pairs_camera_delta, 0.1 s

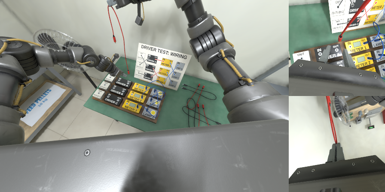R -139 -395 404, -79 -25 56, -53 74 -42, 2. L -162 -170 741, 39 8 92, 69 63 -35, 40. Base. Camera 734, 0 -49 -87

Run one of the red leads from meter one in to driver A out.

R: position x=+0 y=+0 z=+0 grip=-2 | L: position x=+4 y=-1 z=+2 | base forward=+0 left=+0 turn_left=+0.0
